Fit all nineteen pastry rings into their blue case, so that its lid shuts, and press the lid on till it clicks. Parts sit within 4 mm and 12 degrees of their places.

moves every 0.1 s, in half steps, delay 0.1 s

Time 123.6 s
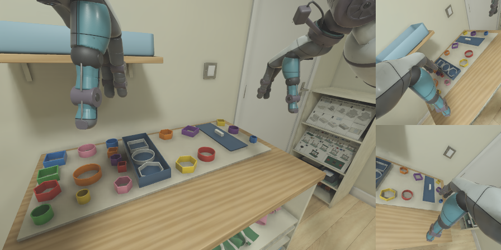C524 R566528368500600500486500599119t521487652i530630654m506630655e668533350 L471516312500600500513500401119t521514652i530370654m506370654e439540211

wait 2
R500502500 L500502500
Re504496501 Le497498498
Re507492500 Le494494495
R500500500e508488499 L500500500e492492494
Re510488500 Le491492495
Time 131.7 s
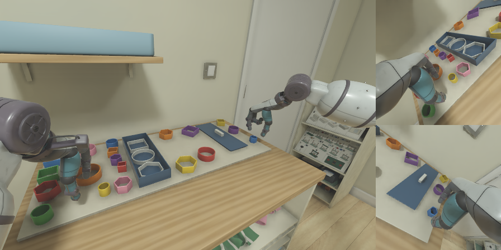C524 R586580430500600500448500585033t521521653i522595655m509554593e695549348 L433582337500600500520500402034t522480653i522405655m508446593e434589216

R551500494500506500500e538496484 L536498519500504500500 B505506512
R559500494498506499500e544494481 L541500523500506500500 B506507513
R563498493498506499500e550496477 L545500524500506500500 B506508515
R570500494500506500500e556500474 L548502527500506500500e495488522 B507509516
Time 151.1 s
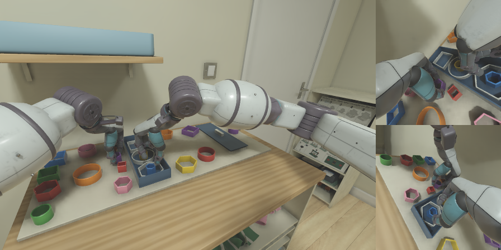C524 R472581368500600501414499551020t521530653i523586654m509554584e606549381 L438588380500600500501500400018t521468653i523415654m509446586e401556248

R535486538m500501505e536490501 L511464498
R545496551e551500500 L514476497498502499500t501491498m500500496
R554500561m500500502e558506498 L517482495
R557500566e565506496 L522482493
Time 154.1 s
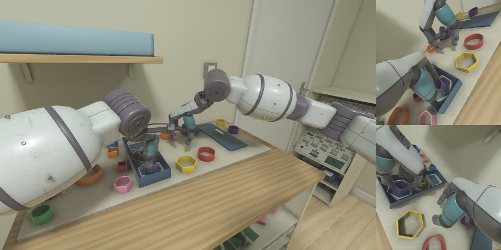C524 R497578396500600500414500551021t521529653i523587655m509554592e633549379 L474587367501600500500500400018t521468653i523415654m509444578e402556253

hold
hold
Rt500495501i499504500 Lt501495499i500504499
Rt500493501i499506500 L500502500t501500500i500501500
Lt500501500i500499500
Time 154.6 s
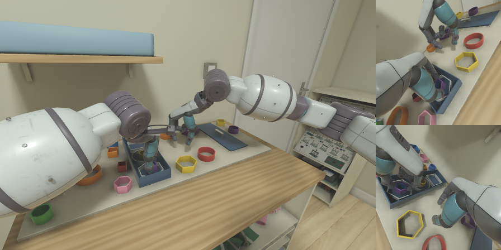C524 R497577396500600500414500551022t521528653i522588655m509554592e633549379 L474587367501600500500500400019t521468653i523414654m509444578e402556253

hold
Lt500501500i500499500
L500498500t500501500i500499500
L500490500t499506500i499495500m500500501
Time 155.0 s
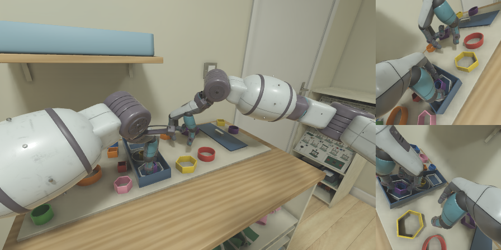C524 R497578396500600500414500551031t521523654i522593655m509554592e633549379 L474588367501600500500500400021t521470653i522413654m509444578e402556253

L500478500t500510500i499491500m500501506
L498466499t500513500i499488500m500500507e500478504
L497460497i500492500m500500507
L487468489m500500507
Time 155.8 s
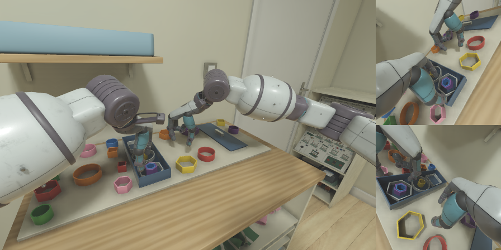C524 R496578396500600500415500553031t521522654i522593655m509554592e632549379 L467579362500600500499500400041t521484653i522400654m509446592e401552248

R450500473500526500500 L420500439500502500500e481494401
R432500464500528500500 L415500435e484494398
R419502459501530498500 L415500435498502499500e488496400
R412504457501530498500 L415502435498502499500e494496402
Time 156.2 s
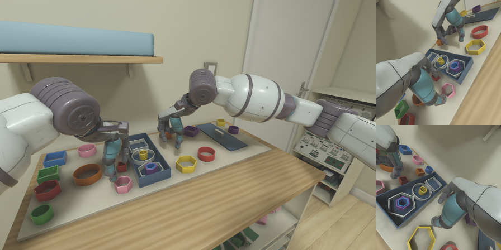C524 R485578390500600499426500567031t521522654i522593655m509554592e621547380 L451579350500600500498500400041t521484653i522400654m509446593e397551228

R410500456502530501500 L415500437e498496401
R413502453502530501500 L415500435500502500500e503494405
R413502453503530499500 L417498435e506492408
R414504456501530498500 L419502436500502500500e509492412
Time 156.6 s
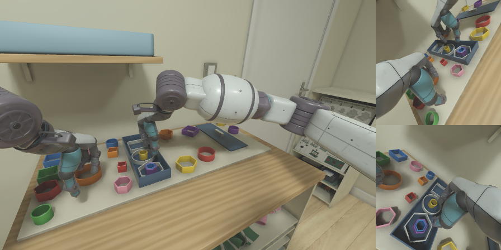C524 R467578381500600499443501582031t521522654i522593655m509554592e598545380 L434578337499600500497500400041t521484653i522400654m509446593e396551207

R417508459501530498500 L424506440498502499500e510496421
R430510465502530501500 L437510451e510496438
R446512472502528501500 L452512463500502500500e510494450
R466514483502522501500 L469516476
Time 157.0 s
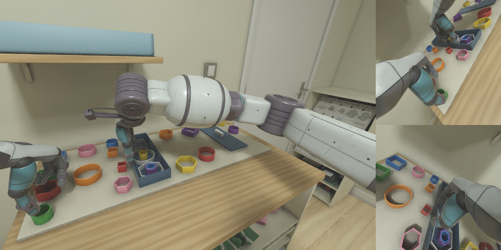C524 R451580373500600499462501592031t521522654i522593655m509554592e575543376 L419580325500600500495500400041t521484653i522400654m509446593e398549191

R480516491502514501500 L480516484
R491516497502508501500 L492516493
R494510498500504500500 L496510499
hold
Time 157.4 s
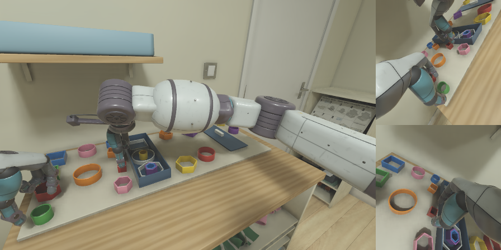C524 R447583371500600500471500596031t521522654i522593655m509554592e567544373 L415583322500600500495500400041t521484653i522400654m509446593e399549185

hold
hold
R498510499t500505500i500497500
R496522500503500499500i500495500
R496528500e496506499
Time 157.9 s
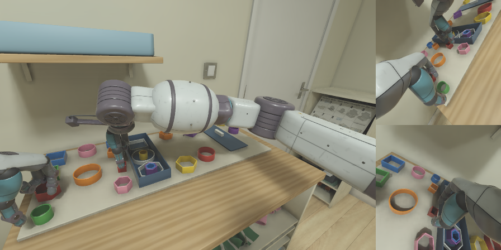C524 R447583370500600499471500596030t521523654i522593655m509554592e566544373 L415583322500600500495500400041t521484653i522400654m509446593e399549185

R498524499t500505499
R500518500t500501500i500499500
R502514501
Rt500499500
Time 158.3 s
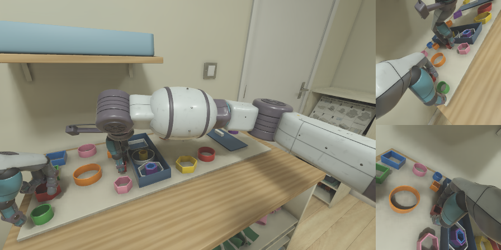C524 R446589370500600500471500596022t521529653i522589655m509554592e566546373 L415583322500600500495500400041t521484653i522400654m509446593e399549185

R500502500
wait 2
Rt500502500i500499500
R500502500t500505500i500495500
Rt500509500i501492500
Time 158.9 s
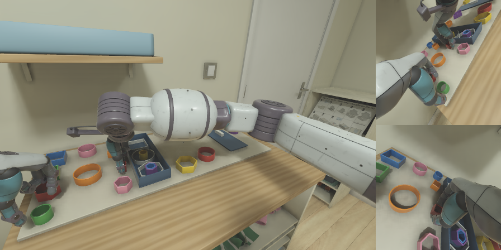C524 R446589371500600500471500596023t521528653i522589655m509554592e566547373 L415583322500600500495500400041t521484653i522400654m509446593e399549185

Rt500510500i501489500
Rt500502500i500498500
R500498500t501504499i501495499m500500498
R500490500t501508497i501492497m500499496
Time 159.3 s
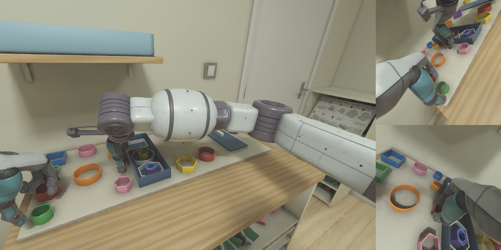C524 R446590371500600501471500596012t521535653i523582655m509554592e566547373 L415583322500600500495500400041t521484653i522400654m509446593e399549185

R500480500t501509497i501491497
R501468503t501510498i501491498m500500496
R502462507m500500496
R501464520500496500500m500500496e508478503
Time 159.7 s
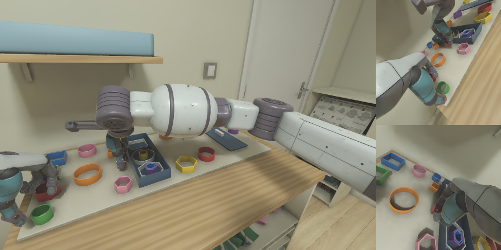C524 R446585371500600501471500596010t521537653i523580654m509554588e566545373 L415583322500600500495500400041t521484653i522400654m509446593e399549185

R501470532500492500500m500500496e515482506
R504478553499490502500e523488508
R507488569497490501500m500500496e526494510 L500500500
R509496580500490500500e533500510
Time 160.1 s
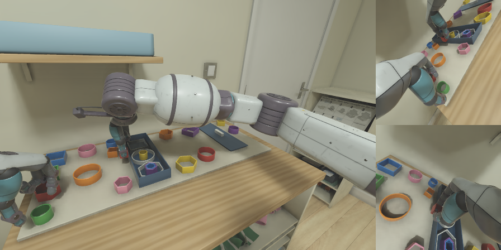C524 R447579379500600500466500594010t521537653i523581655m509554583e569542374 L415583322500600500495500400041t521484653i522400654m509446593e399549185

R507500586500488500500e531506509
R506500588499488502500m500501498e524506509
R507504586499490502500e521508508
R506502575501490503500e517506506
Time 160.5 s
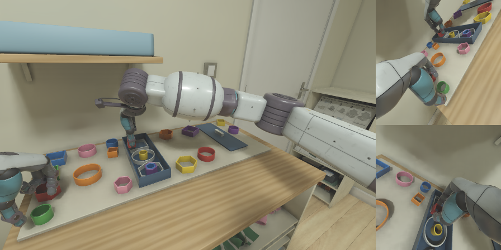C524 R448579394501600500459501591010t521537653i523581655m509554580e574542375 L415583322500600500495500400041t521484653i522400654m509446593e399549185

R506500560501490503500m500501499e513504505
R503502537502492501500
R502502522502494501500
R500502511500496500500
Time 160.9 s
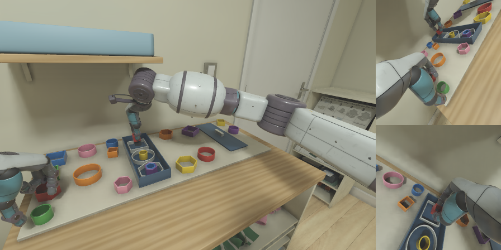C524 R449579407500600500453500588011t521537653i523581655m509556579e576543376 L415583322500600500495500400041t521484653i522400654m509446593e399549185

hold
hold
R500500500501500503500
hold
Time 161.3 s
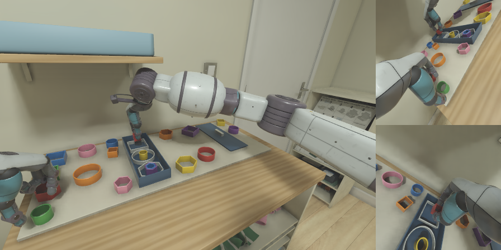C524 R449579408500600500451500587011t521537653i523581655m509556579e577543376 L415583322500600500495500400041t521484653i522400654m509446593e399549185

hold
R501504498501502498500 L500506500500502500500t500498500i500502500
R501510498501506498500 L500510500t500495500i500505500
R499516497 L498514499t500495500
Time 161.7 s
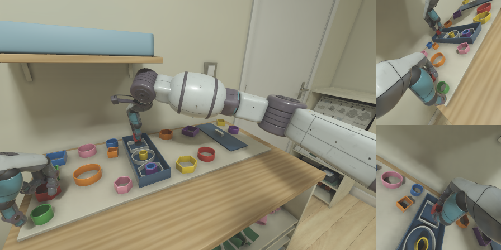C524 R450580408500600500452500588011t521537653i523581655m509556579e577543376 L415584322500600500494500400040t521484653i522401654m509446593e399549185

R500522500 L497514501498500499500t500499500i500501500
R500526500 L499518502t500496500i500504500m500500499
R500530500 L502520501t500500501i500501500m499500500
R500528500 L500518500t500499500
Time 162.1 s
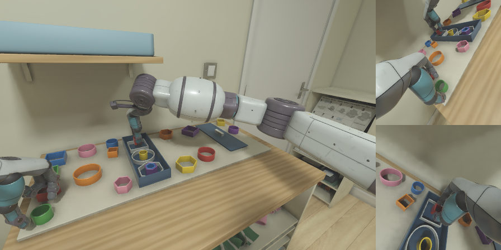C524 R449584408500600500454500589011t521537653i523581655m509556579e577545376 L415587322500600499494499400033t521479653i522406654m509445592e399549185

R500520500 L500512500t500495500i500505500m500500499
R500510500 L500506500t500499500i499500500m500500501
hold
Li500497500m500500501
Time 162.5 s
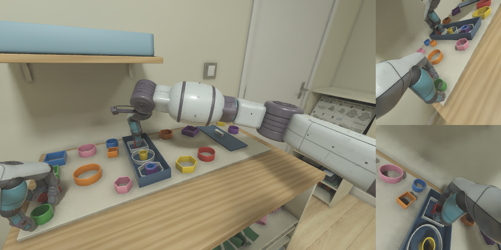C524 R449588408500600500454500589011t521537653i523581655m509556579e577548376 L415590322500600499494499400030t521477653i522408654m508446592e399550185

hold
Rt500506498i501493498 Lt500498500i500501500
Rt500502500i500498500 L500502500t500494500i500505500
R502502501t500499500i500501500 Lt500491500i501509501
Lt500494500i501510501
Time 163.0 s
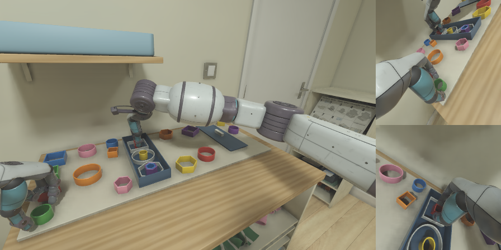C524 R449588408500600500454500589012t521536653i523581655m509556579e577548376 L415590322500600499494499400028t521475654i522408655m508446593e399550185

R500502500t500499500i500501500 Lt500495500i501505500
Ri500501500 Lt500500499i500503499
R500498500t500497500i499503500e500490500 Lt500495499i500506499m500500499
R500488500t500494500i499505500m500499504 L500490500t501492498i501510498m500500496
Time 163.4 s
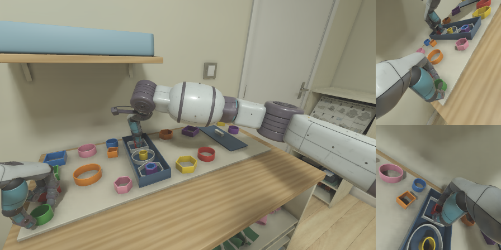C524 R449589408500600500454500589014t521535653i523583655m509556579e577548376 L415590322500600499494499400021t521471653i523414655m508446593e399550185

R500474500m500498508 L500476500t501488498i502512498
R502462501i500502500m500498509 L501462503m500500496
R504454501m500500509 L504454506t501488498m500500496
R514462507m499501506 L513454517m500500496
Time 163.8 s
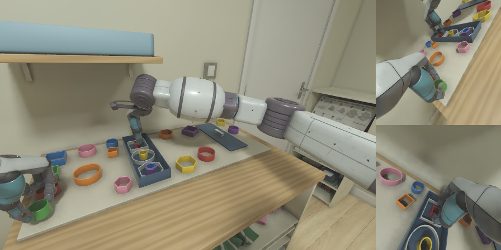C524 R450584408500600500454500589020t521529653i522587655m509553586e577545376 L415586322500600500494500400019t521471653i523416655m509446589e399549186

R527478512m500500503 L521462529m500500496
R547492522m500500502e543494511 L533474549
R561498527498500499500e555496514 L544486565500498500500m500500496
R573500533e567500514 L556494580
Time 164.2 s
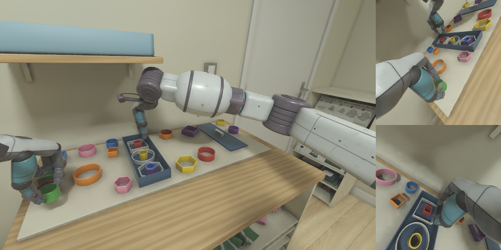C524 R457578411500600501454500589021t521529653i523587655m509554592e582543378 L421577330500600500494500400019t521470653i523416655m509446584e397549194

R579500535e576506513 L563498589m500500496
R582498537e579506512 L567500595501500503500e497502612
R581500534e576506509 L569502596501498503500m500499498e502502611
R568498529e564504505 L567498595e508502612
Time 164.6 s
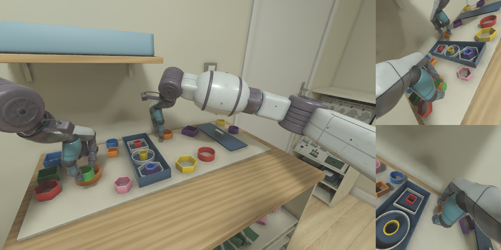C524 R473578418500600500454500589021t521529653i523587655m509554592e597544380 L433577348500600499495499400019t521470653i523416655m509445580e396551215

R554500522e548502503 L567500595e513504614
R534502512 L565502594e519502611
R520502509 L565502594502498501500e524500609
R511500506 L563500589
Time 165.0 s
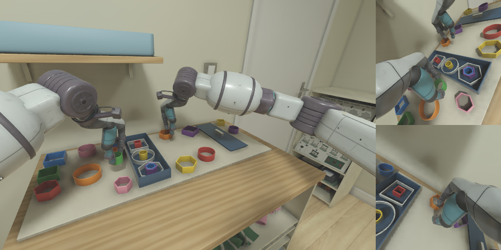C524 R483578422500600500454500589021t521529653i523587655m509554592e608544381 L447577368500600499496499400020t521470653i523416655m509445579e398551239

R506500502 L559502582
L548506567
L536510552502498501500
L522512534
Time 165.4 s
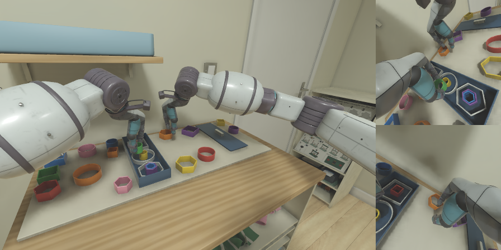C524 R484578423500600500454500589021t521529653i523587655m509554592e609544381 L459578384499600499497499400020t521470653i523416655m509445579e404552258

L514510520
L507508509e502498505
L503506503
hold
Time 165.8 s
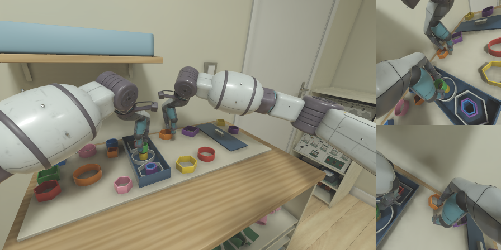C524 R484578423500600500454500589021t521529653i523587655m509554592e609544381 L461580388499600500497500400020t521470653i523416655m509445579e407552264

L500500500503500499500
L500500500
hold
hold
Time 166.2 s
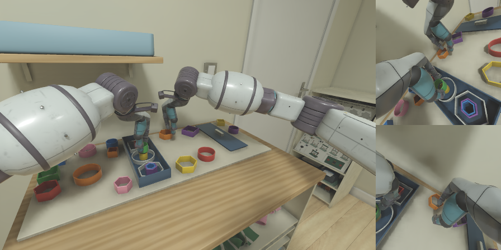C524 R484578423500600500454500589021t521529653i523587655m509554592e609544381 L462580388500600501497501400020t521470653i523416655m509445579e407552263

L499504502498500499500
L499508504
L499514502
L500516500
L500522500
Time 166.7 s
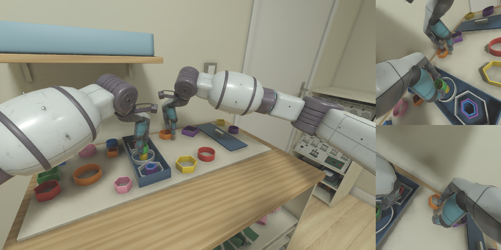C524 R484578423500600500454500589021t521529653i523587655m509554592e609544381 L461581388500600500497500400020t521470653i523416655m509445579e407553264

L500524500
L500524500
L500518500t502489498m500500499
L500510500
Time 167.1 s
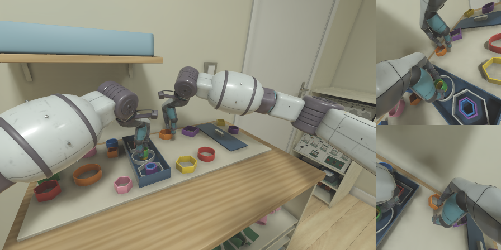C524 R484578423500600500454500589021t521529653i523587655m509554592e609544381 L461586388500600500497500400020t521470653i523416655m509445579e407555263

hold
hold
Rt500498500i499501500 L500500500t501491498i500508498
Rt500495500i499505500 L500502500t500497500i500503500
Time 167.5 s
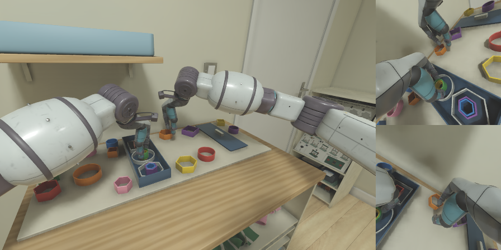C524 R484578423500600500454500589021t521529653i523587655m509554592e609544381 L461587388500600500497500400020t522470653i523416655m509445578e407556263

Lt500501500i500499500
hold
Lt500501500i500499500
L500498500t500501500
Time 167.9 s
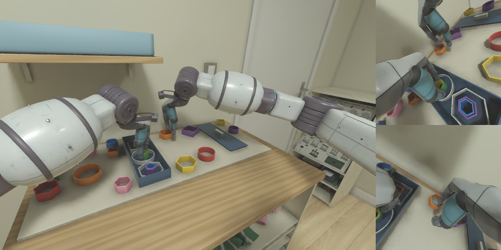C524 R484578423500600500454500589028t521525653i522592655m509554592e609544381 L461588388500600500497500400022t522472653i523414655m509445578e407556263

L500486500t500503500i500497500
L500474500t500506499i499493499m500501504
L500458500t500509500i499491499m500501507
L500452496498498499500t500510500i499489499m500499509e500472504
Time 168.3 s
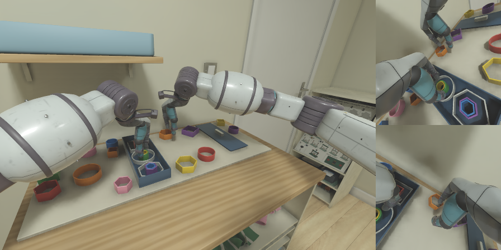C524 R484578423500600500454500589028t521524653i522592655m509554592e609544381 L461584388500600500497500400028t522476653i522409655m509445580e407555263

L493460485500496500500t500511500i500489500m500500508e495472492
L488474470499492502500t500507500i500493500m500500507
L479490452500490500500t500503500m500501505
L474494437500490500500m500500503
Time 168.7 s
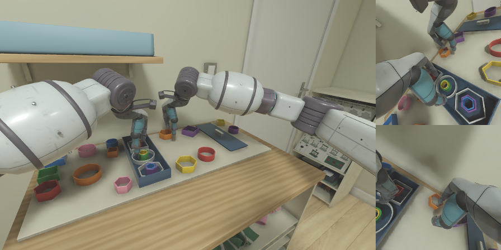C524 R484578423500600500454500589028t521524653i522592655m509554592e609544381 L460577384499600500501500400045t522487653i522398655m509446590e406551261

R491500495500502500500 L467498422500490500500
R481500489500506500500 L464498412498490499500m500500501
R463500480500508500500 L462500407498490499500e474494407
R446500472500508500500 L460500406498490499500e478494404
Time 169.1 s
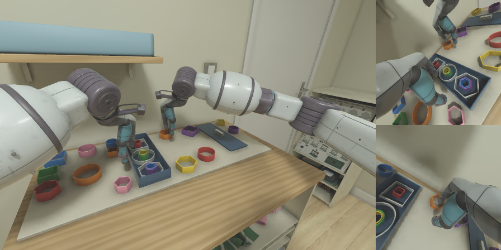C524 R481578421500600500456501590028t521524653i522592655m509554592e607544381 L453576368500600500509500400045t522487653i522398655m509446593e400551247

R427500460500508500500 L461500409498490499500e482494404
R415500454502508501500 L461500409498490499500e487496403
R404498448502508501500 L463500410498490499500e490494400
R403500445501508498500 L463502414498490499500e494496406
